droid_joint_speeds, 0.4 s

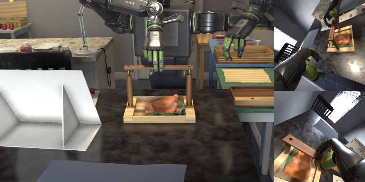R joints 121 10 -105 103 80 -71 89, 457 65 1104, 0 0 -100, 99 15 0, 23, tips 15 27 124, 25 65 126, 6 66 125, -10 43 56, -22 41 51. L joints 102 84 -77 110 108 -77 -13, 409 344 1143, 1 0 -100, -75 66 0, 42, tips 15 -19 124, 24 -75 125, 7 -76 125, -10 -40 66, -21 -40 59. Torso joints 447. Base. Camera 1694 336 1482, -90 -26 -35, -27 96 -4

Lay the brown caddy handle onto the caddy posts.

[-0.01, 0.02, 0.00, 0.01, -0.01, 0.02, -0.04, 0.91, 0.002, 0.002, 0.000, -0.002, -0.003, 0.000, 0.000, 0.000, 0.000, 0.000, 0.000, 0.000, 0.000, 0.000, 0.000, 0.00, 0.00, 0.00, 0.00, 0.00, 0.00, 0.00, 0.57, 0.000, 0.000, 0.000, 0.000, 0.000, 0.000, 0.000, 0.000, 0.000, 0.000, 0.000, 0.000, 0.000, 0.000, 0.000, 0.000, 0.000, 0.000, 0.000]
